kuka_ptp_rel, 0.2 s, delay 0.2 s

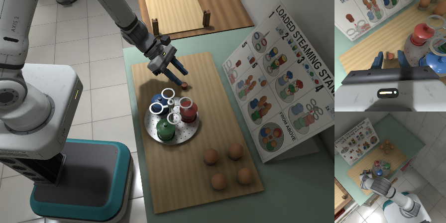R joints -36 33 126 76 -40 153, 552 187 70, 70 -26 -66, -35 -94 0, 41. Torso joints 489. Camera 581 -386 770, -8 52 -85, 100 9 -4

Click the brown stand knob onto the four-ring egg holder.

; hold
